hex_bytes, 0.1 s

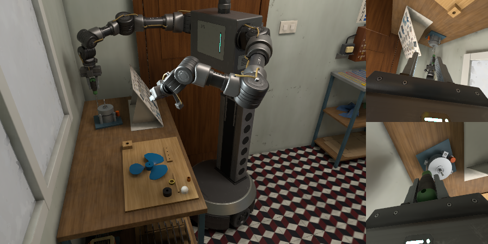R -532 618 1434, 0 100 0, 99 0 16, 33. L -125 515 1069, -45 62 64, -82 0 -57, 40. Base. Camera 842, -1 52 86, 100 2 0

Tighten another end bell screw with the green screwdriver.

7FE7FA8008007FCAD1D24800800800800800800A20800800800
